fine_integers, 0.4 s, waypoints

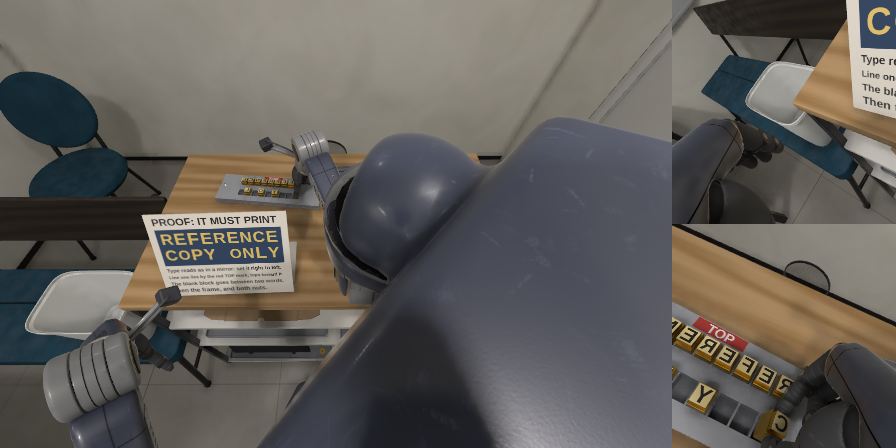R 426 -504 43, 15 27 -95, 38 -90 -20, 8, tips 15 31 125, 16 64 125, 6 44 67, -10 41 60, -22 40 54. L 428 4 97, 0 0 -100, -100 0 0, 96, tips 15 12 123, 21 -106 124, 4 -106 125, -13 -107 122, -28 -104 102. Base. Head -62 54. Camera 67 -66 639, 27 -52 -81, -88 -47 0
42634,-50352,4316,-28323,-5391,-2867,841,1516,3064,12456,1562,6407,12534,646,4403,6719,-997,4138,5990,-2173,4012,5413,42843,351,9701,22215,-22211,-43,9600,1502,1198,12309,2112,-10566,12424,401,-10620,12530,-1256,-10690,12154,-2816,-10436,10223,0,0,0,-10832,9431

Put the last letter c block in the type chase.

42966,-49806,3804,-30276,-5741,-387,0,1515,3488,12361,1608,5999,12433,642,4402,6707,-1005,4154,5980,-2138,4011,5399,42840,344,9704,22206,-22202,-54,9600,1502,1197,12309,2112,-10565,12424,401,-10619,12530,-1256,-10690,12154,-2816,-10435,10223,17,5,3,-10812,9423
